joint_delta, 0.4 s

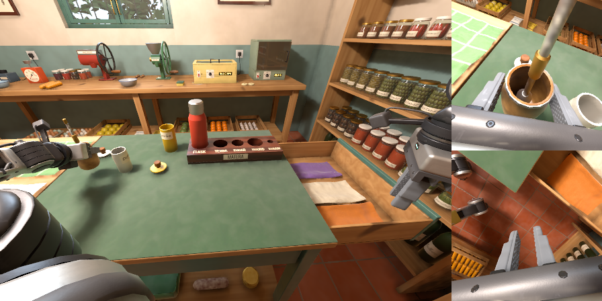R joints 113 24 -107 85 111 -87 -32, 481 -97 981, 0 -2 -100, 100 -2 0, 22. L joints 90 132 -108 105 30 -26 -114, 217 736 900, 54 67 -51, 78 -63 0, 64. Torso joints 345. Base. Head 35 34. Camera 112 52 1236, 67 48 -57, 58 -81 0

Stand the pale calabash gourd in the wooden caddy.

R500500500499501499499500 L484584542665497437495495
